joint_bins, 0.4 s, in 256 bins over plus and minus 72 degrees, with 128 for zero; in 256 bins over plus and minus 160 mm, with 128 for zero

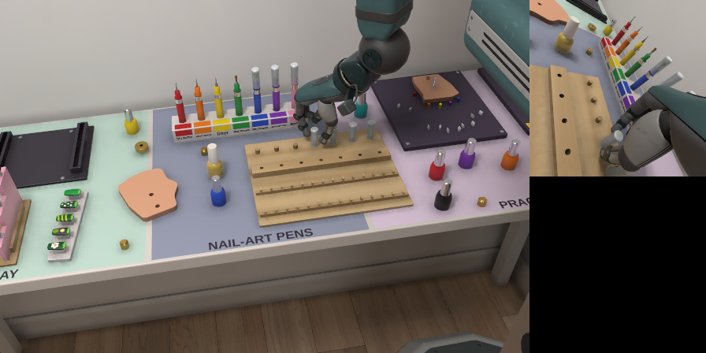R joints -41 72 115 -44 0, 382 303 33, 0 0 -100, 75 66 0, 10, tips 15 29 124, 15 65 125, 6 43 74. Torso joints 825. Base. Camera -391 500 674, 72 -9 -68, -17 -98 -5

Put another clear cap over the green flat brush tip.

128 128 128 128 128 7 128 131 128 128 122 128 128 128 128 128 128 128 128
